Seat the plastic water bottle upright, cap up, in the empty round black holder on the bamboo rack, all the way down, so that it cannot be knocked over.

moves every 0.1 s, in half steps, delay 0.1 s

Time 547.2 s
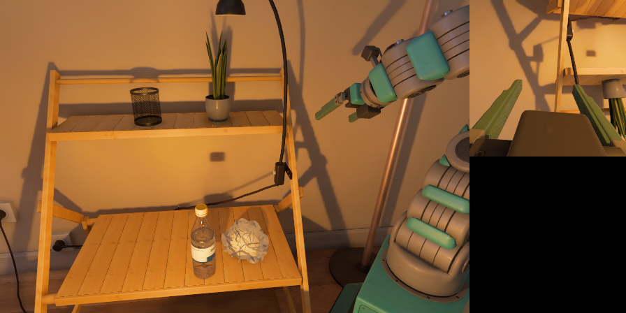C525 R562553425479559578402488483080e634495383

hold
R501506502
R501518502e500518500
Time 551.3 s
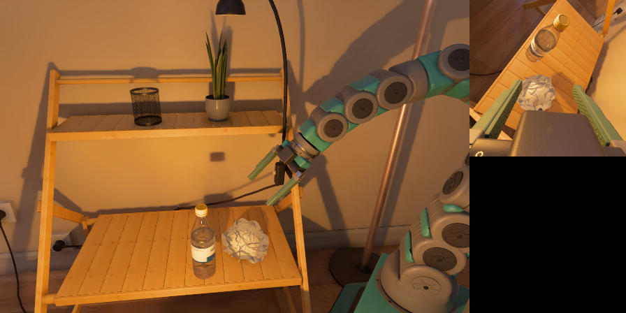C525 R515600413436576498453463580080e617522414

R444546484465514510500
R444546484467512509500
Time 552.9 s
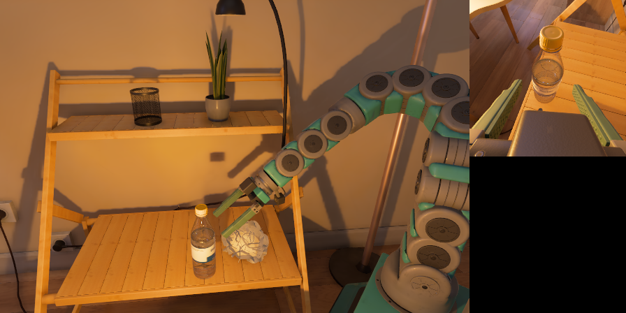C525 R489621404427563476469500595080e590540434

R457534483
R457534484501502502460
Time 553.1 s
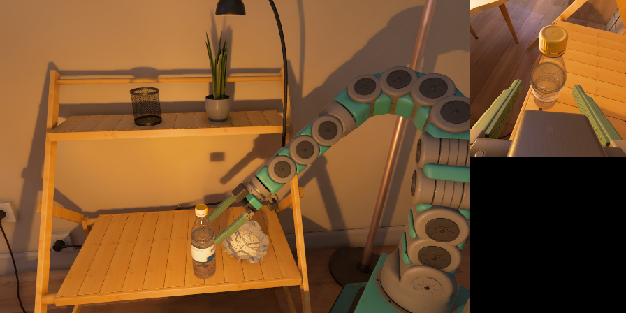C525 R483625402427564476469501595080e580542433

R468528488501502502460
R480522490500500500460
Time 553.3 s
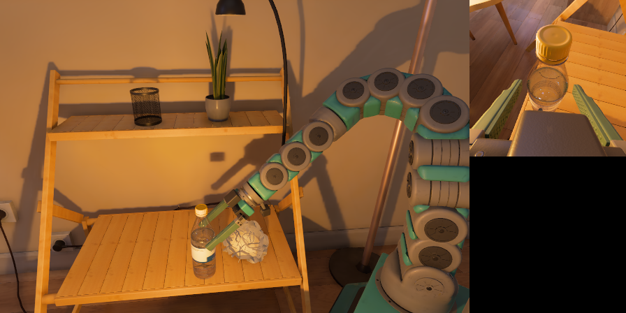C525 R479628400426564476470500595080e576543432

R490510493
hold
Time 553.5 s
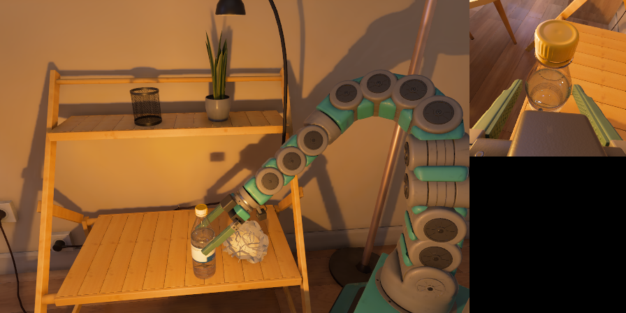C525 R477631399427564476470500595070e571545432

R502496499500500500460
R500498500500500500460
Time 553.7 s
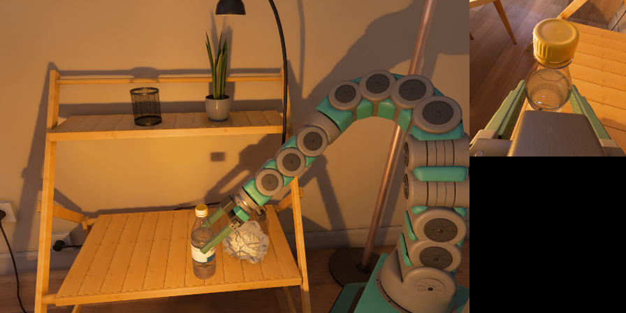C525 R477630399426564477470500595062e571545431

R500498500500500500490
R503498501498500501490
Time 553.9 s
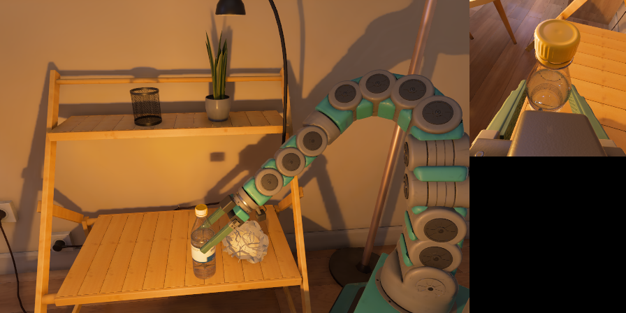C525 R477630399427564477470500595060e571545431

R502498499498500501490
R502498499500500500500
